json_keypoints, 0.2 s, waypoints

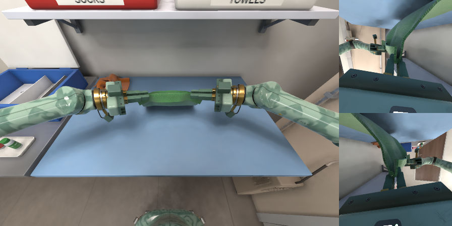R 526 -91 954, 27 94 -20, -96 24 -16, 7. L 517 88 956, 34 -92 -19, 94 31 16, 8. Base. Head 0 50. Camera 207 0 1228, 64 0 -77, 0 -100 0
{"right": {"points": [493.7, -203.6, 978.0, 539.4, -93.9, 956.3, 513.2, -87.3, 951.8]}, "left": {"points": [476.3, 198.1, 978.7, 530.4, 92.0, 958.3, 503.9, 83.1, 953.8]}, "base": [0.0, 0.0, 0.000], "head": [-0.001, 0.873]}

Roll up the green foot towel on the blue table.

{"right": {"points": [469.5, -201.0, 996.6, 523.4, -93.5, 986.5, 500.5, -85.5, 980.4]}, "left": {"points": [457.4, 197.9, 998.4, 516.6, 93.1, 988.7, 493.4, 83.8, 982.3]}}
